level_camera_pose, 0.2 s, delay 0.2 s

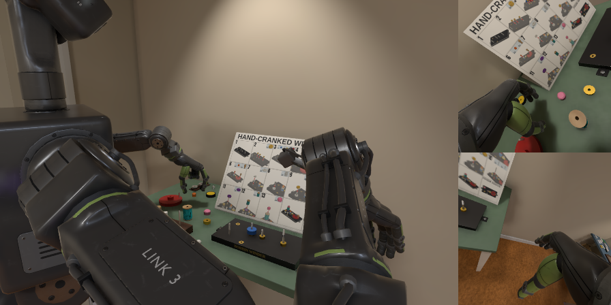R 213 296 440, -1 100 0, 84 1 54, 96, tips 15 -12 123, 21 106 124, 4 106 125, -13 107 122, -28 104 102. L -132 383 993, 0 100 0, -90 0 -44, 50, tips 15 -14 124, 24 -79 126, 6 -80 125, -10 -40 66, -21 -39 59. Base. Camera 1264, 0 24 97, 100 1 0
R553574360499600500584501554096t500500500i500500500m500500500r500500500l500500500 L467596498500600500410500456050t500500500i500500500m500500500r500500500l500500500 B500500500

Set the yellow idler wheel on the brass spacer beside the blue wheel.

L475596520500600500410500456050i500500499l500500499
